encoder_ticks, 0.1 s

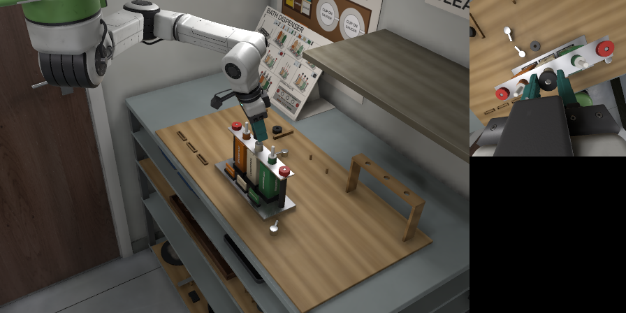R joints -53 81 96 115 -68 -79 -49, 766 -45 203, 25 -6 -97, -25 -97 0, 32. Torso joints 570. Base. Camera 154 -934 950, 41 68 -61, 86 -51 0
1442,2967,3139,3353,1277,1154,1494,32,570,0,0,2048

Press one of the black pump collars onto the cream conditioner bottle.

1422,2948,3155,3375,1326,1180,1482,23,570,0,0,2048
